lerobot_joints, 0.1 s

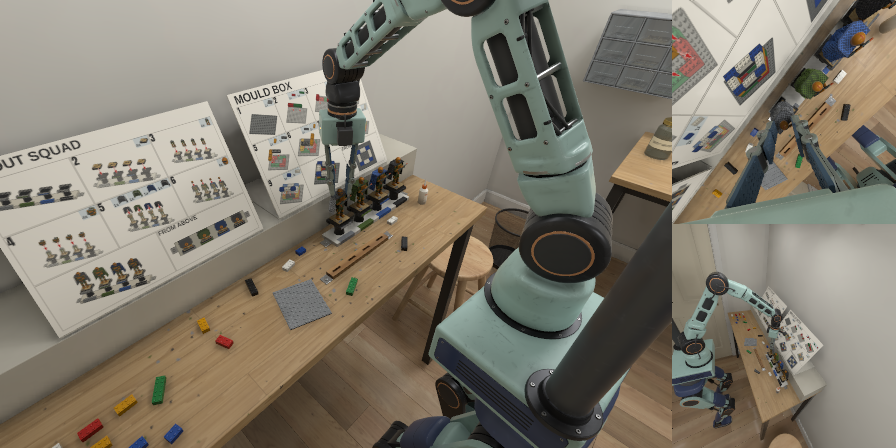R joints -18 27 -23 101 13 55 21, 515 5 160, 0 1 -100, -52 -86 -1, 27. Torso joints 385. Base. Camera -67 512 635, 60 -51 -61, -64 -77 1
{"j1.pos": -18.3, "j2.pos": 26.9, "j3.pos": -23.2, "j4.pos": 101.4, "j5.pos": 13.4, "j6.pos": 54.6, "j7.pos": 20.7, "grip.pos": 20, "t1.pos": 385.4, "forward.pos": 0.0, "left.pos": 0.0, "turn_left.pos": 0.0}

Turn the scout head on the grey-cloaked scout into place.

{"j1.pos": -18.3, "j2.pos": 26.9, "j3.pos": -23.2, "j4.pos": 101.4, "j5.pos": 13.4, "j6.pos": 54.6, "j7.pos": 20.7, "grip.pos": 5, "t1.pos": 385.4, "forward.pos": -0.1, "left.pos": 0.2, "turn_left.pos": 0.0}
